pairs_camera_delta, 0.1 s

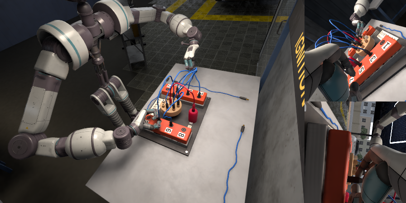R 47 101 883, 94 6 32, -13 -84 53, 8, tips 24 38 134, 26 79 135, 8 55 98. L 280 -218 1081, 28 89 36, 52 -46 73, 6, tips 24 -39 133, 26 -77 135, 9 -54 93. Base. Camera 807, -14 -70 -70

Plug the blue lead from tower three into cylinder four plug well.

R: position x=-16 y=-9 z=-8 rotation rx=+0.0 ry=-1.3 rz=+1.3 grip=-1 thumb thumb_x=+0 thumb_y=-1 thumb_z=+0 index index_x=+1 index_y=-3 index_z=-2 middle middle_x=+0 middle_y=+1 middle_z=-3 | L: position x=+0 y=+0 z=+0 grip=-1 thumb thumb_x=+0 thumb_y=+0 thumb_z=+0 index index_x=+0 index_y=+0 index_z=+0 middle middle_x=+0 middle_y=+0 middle_z=+0 | base forward=+0 left=+0 turn_left=+0.0
